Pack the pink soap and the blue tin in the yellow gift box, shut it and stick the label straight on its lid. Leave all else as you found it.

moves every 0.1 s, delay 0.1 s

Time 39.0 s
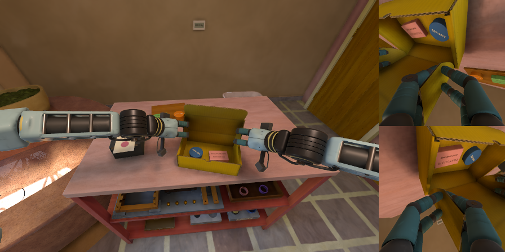C541 R543597344464557574409463484000t519495631i519510632m481510631r481494630e618550253 L491597353559556557420537546000t518505631i519490632m481490632r481505630e390549291 E510541

R501515490515488498500e509529480 L495515492515512497500e485529486
R501511493510490498500e506520486 L496512494510509499500i500516493m500516492r500493497e491518492
Rm500484492r500507498e502513492 Le495510495
hold
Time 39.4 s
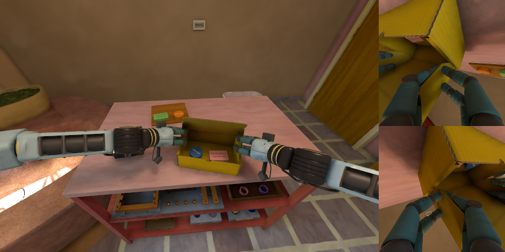C541 R544600342459548578409470471000t518494631i519510632m481510631r481494630e620556248 L490600351565548559424531558000t518506631i519490632m481489632r481505629e387555288 E510541

R499503498
L500503499499502498500
hold
Lt501490496r500494498
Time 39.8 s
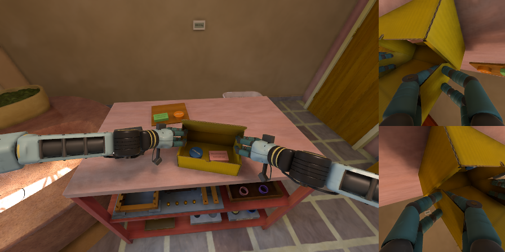C541 R544601341459547578409471470000t518494631i519510632m481510631r481494630e621558247 L490601351565547560425530559000t518506631i519490632m481489632r481505629e387556287 E510541

R498502499499498503500
hold
hold
Ri500484492r500506498
R500500499500500500500
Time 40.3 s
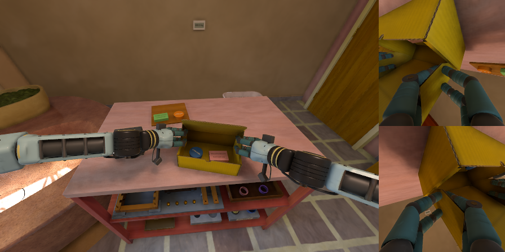C541 R544601342459547578409471470000t518494631i519510632m481510631r481494630e621558247 L490601351565547560425530559000t518506631i519490632m481489631r481505630e386557287 E510541

hold
hold
hold
R500500499500500500500
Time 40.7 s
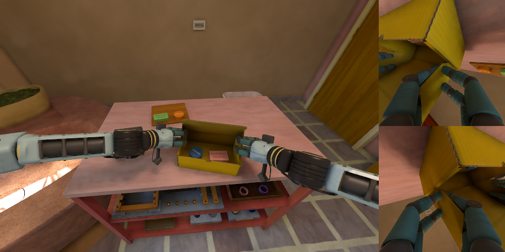C541 R544601342461547579408473471000t518494631i519510632m481510631r481494630e621558248 L490601351565547560425530559000t518506631i519490632m481489632r481505630e387556287 E510541

Li500516492m500517492r500495499
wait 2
Rt500506498i500488495m500488495r500504499
Rt500502500i500497499m500496499r500501500
Rt500499500i500501500m500501500r500499500
Rt500497500i500503500m500503500r500496500
